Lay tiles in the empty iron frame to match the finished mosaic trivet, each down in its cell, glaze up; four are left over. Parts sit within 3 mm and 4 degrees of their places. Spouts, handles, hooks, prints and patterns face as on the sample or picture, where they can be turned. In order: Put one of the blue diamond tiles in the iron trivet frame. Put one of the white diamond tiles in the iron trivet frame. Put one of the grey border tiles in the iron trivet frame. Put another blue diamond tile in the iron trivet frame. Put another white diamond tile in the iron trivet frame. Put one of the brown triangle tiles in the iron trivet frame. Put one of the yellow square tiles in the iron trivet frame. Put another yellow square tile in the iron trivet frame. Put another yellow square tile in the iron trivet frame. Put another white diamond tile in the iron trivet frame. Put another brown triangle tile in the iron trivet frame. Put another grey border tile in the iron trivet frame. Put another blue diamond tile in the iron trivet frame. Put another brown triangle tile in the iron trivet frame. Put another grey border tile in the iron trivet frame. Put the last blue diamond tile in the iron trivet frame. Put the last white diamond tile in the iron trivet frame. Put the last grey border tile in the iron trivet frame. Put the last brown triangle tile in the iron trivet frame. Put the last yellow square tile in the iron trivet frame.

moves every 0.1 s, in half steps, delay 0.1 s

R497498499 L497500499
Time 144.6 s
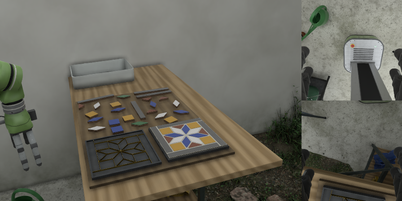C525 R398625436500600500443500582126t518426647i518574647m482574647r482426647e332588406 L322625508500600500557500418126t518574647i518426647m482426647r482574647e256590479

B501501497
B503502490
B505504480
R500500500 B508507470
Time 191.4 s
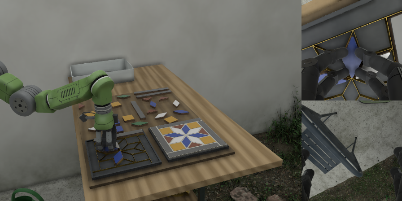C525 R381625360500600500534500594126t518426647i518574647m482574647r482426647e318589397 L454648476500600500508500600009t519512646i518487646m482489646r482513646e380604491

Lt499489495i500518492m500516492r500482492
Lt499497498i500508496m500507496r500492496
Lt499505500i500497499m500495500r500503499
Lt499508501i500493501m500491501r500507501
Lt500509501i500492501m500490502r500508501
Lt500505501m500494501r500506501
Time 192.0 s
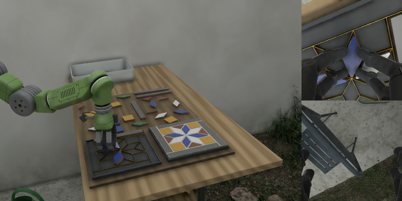C525 R381625360500600500534500594126t518426647i518574647m482574647r482426647e318589397 L454648476500600500508500600016t518516646i518485645m482485645r482515645e380604491

Lt500501500i500498500r500505501
hold
Lr500503501
hold
L498496501
L498490501r500503501
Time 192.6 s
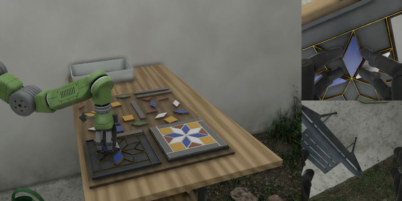C525 R381625360500600500534500594126t518426647i518574647m482574647r482426647e318589397 L454648476500600500508500600025t518520646i518479646m482479646r482520646e380604491

L495482510500498500500r500501500
L487476525500496500500r500499500
L477476547500494500500
L467482572500490500500
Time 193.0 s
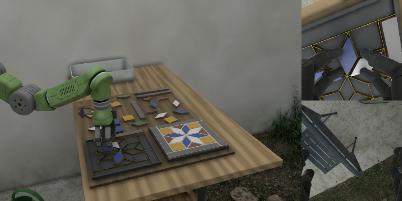C525 R381625360500600500534500594126t518426647i518574647m482574647r482426647e318589397 L452644480500600500506500600025t518520646i518479646m482479646r482521647e380603492

L460490591500488500500r500499500
L458496596500488500500
L457500595500490500500
L459504593501490502500
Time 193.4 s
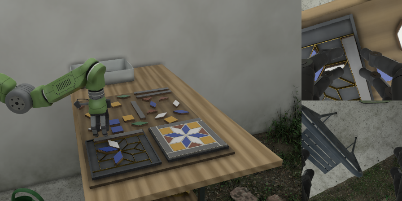C525 R381625360500600500534500594126t518426647i518574647m482574647r482426647e318589397 L444642498501600500498500600025t518520646i518479646m482479646r482520647e372605499

L460510588501488502500
L463514581501488502500
L468516567501490502500
L478512544501492502500
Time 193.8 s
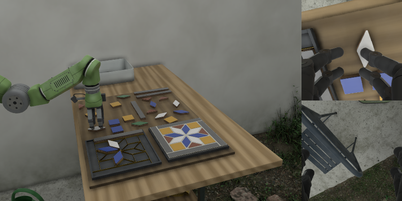C525 R381625360500600500534500594126t518426647i518574647m482574647r482426647e319589397 L436645517500600499489501599025t518520646i518479646m482479646r482520647e365607505

L487508525
hold
hold
hold
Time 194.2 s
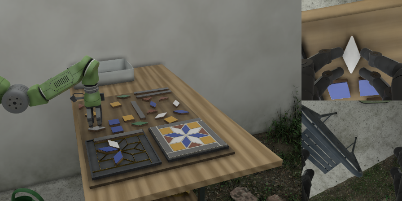C525 R381625360500600500534500594126t518426647i518574647m482574647r482426647e319589397 L434647521500600500487500599025t518520646i518479646m482479646r482520647e363608506

L498498501
L498500501
L498508501
L499518498
L499520498
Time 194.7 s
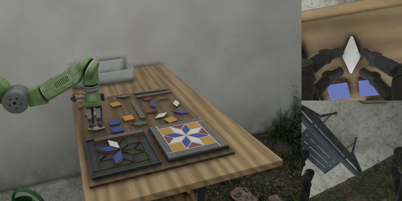C525 R381625360500600500534500594126t518426647i518574647m482574647r482426647e319589397 L434647521499600500487500599025t518520646i518479646m482479646r482520647e363608506

L500514500
L498506501
L497502499
hold
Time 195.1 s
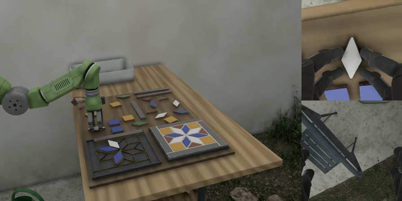C525 R381625360500600500534500594126t518426647i518574647m482574647r482426647e319589397 L434651521499600500487500599025t518520646i518479646m482479646r482520647e362610506

hold
Lt500498500i500502500m500502500r500497500
Lt500496500i500508500m500505500r500495500
Lt500496500i500504500r500495500
Lt500496500i500505500m500505500r500495500
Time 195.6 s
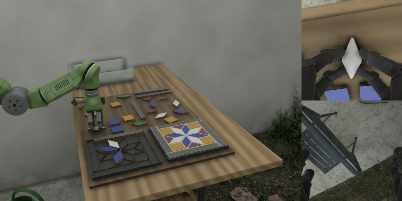C525 R381625360500600500534500594126t518426647i518574647m482574647r482426647e319589397 L434651521499600500487500599018t518518646i518483647m482482647r482517647e362610506

Lt500498500i500500501m500505500r500495500
Lt501500500i500501500m500502500r500498500
Lt500494498i500510496m500508497r500491496
hold
Lt500494498m500508497r500491496
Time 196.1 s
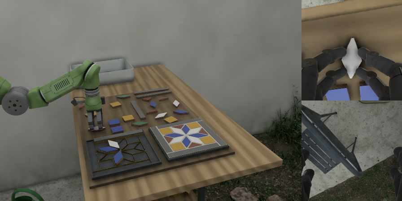C525 R381625360500600500534500594126t518426647i518574647m482574647r482426647e319589397 L434651521500600500487500599012t519514646i518486646m482487646r482513646e362610506

Li500508497m500507497r500491497
Lt500496499i500509497m500508497r500490497
Lt500495498i500511496m500510496r500489496
L497496499i500512496m500511496r500487495
L497478499t500494497i500514494m500513495r500486494
L499460498t500493497i500515494m500514494r500485493
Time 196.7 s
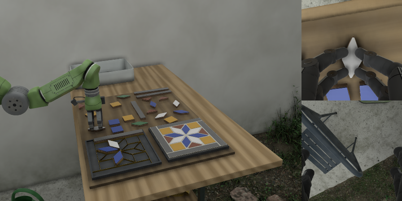C525 R381625360500600500534500594126t518426647i518574647m482574647r482426647e319589397 L434650521499600500487500599009t519512645i518487646m482488646r482513646e362610506

L507458489499508498500t500492496i500516493m500515493r500483492
L518466472500518500500t500491496i500517492m500516493r500482492
L534476448500528500500t500490496i500518492m500517492r500481491
L549484430500534500500t500489495i500520491m500519491r500479490
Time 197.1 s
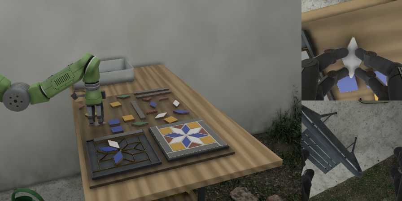C525 R381625360500600500534500594126t518426647i518574647m482574647r482426647e319589397 L438642515500600500499500600009t519512645i518487646m482488646r482513646e367605505

L555490421500536500500t500488494i500521490m500520490r500478489
L554494420499538498500t500487494i500522489m500521489r500477488
L552498421499538498500i500523489m500522489r500476488
L553498422499538498500t499486493i500524487m500523488r500475487
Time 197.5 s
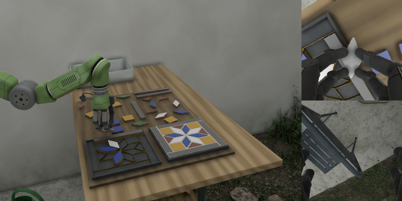C525 R381625360500600500534500594126t518426647i518574647m482574647r482426647e319589397 L449641500499600500523500597009t519512645i518487646m482488646r482513646e375602501

L553496422499538498500t499485493i500526487m500524487r500474486
L552496421499536498500t500484492i500527486m500526486r500472485
L552500421499536498500t500483491i500528485m500527485r500471484
L553504422498538497500t500482491i500529484m500528484r500470483
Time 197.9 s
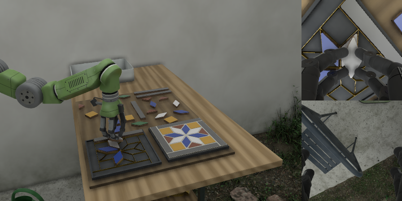C525 R381625360500600500534500594126t518426647i518574647m482574647r482426647e318589397 L461641483499600500548500588009t519512645i518487646m482488646r482513646e386597494

L550506429498538497500i500530483m500529483r500469482
L544506438499536498500
L532506452499528498500
L520504471498520497500
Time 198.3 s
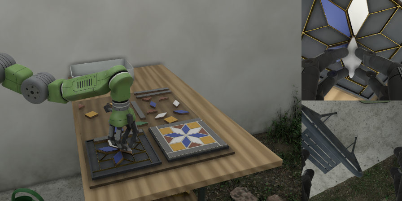C525 R381625360500600500534500594126t518426647i518574647m482574647r482426647e318589397 L471643469499600500570501571009t519512645i518487646m482488646r482513646e396590487

L507502489498510497500
L499500498499504498500
hold
hold
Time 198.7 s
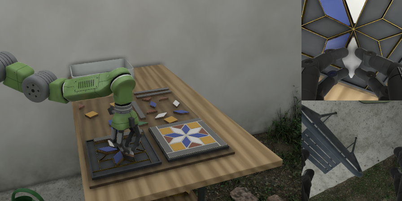C525 R381625360500600500534500594126t518426647i518574647m482574647r482426647e318589397 L473643466500600500575500566009t519512645i518487646m482488646r482513646e399587485

L500508500501496497500
L500518500
L498520501500496500500
L498514501
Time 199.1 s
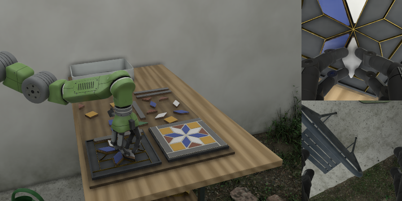C525 R381625360500600500534500594126t518426647i518574647m482574647r482426647e318589397 L474646466500600500574500568009t519512645i518487646m482488646r482513646e398588485

L498508501
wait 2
Lt499482491i500529484m500528484r500470483
Lt499487494i500522489m500521489r500477488
Lt499498499i500507497m500506497r500492497
